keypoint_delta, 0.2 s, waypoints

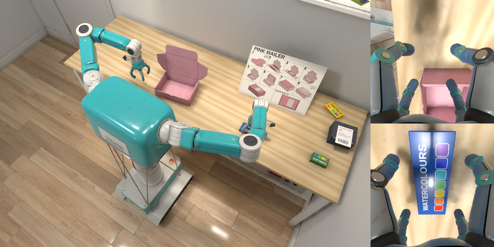R 322 1281 759, 1 100 -1, -97 1 -23, 116, tips 0 -65 123, 65 0 124, 0 65 124, -65 0 123. L -334 1186 1116, -1 100 0, -37 0 93, 71, tips 0 42 123, 42 0 123, 0 -42 123, -42 0 123. Base. Camera 1322, -4 84 53, 100 5 0

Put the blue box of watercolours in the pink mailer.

R500521500504500501495501499t500498500i501500500m500501500r499500500 L500500500498501504502501496t500500500i500500500m500500500r500500500 B500500500
